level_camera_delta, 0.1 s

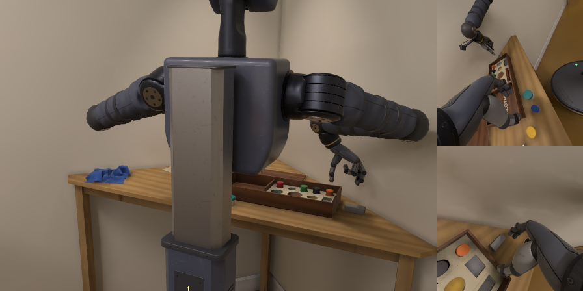R 450 432 1284, -5 100 -3, 98 4 -17, 71, tips 15 4 125, 24 90 125, 7 90 125, -9 40 66, -21 39 59. L -21 357 1363, 0 100 0, -96 0 27, 46, tips 15 -16 124, 23 -77 126, 6 -77 125, -10 -40 66, -21 -39 60. Base. Camera 550, 0 24 97, 100 -1 0

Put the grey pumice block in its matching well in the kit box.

R518498496500513498506t500496500i500503500m500503500r500500499l500500499 L500500500500500500499t500500500i500500500m500500500r500500500l500500500 B500500500
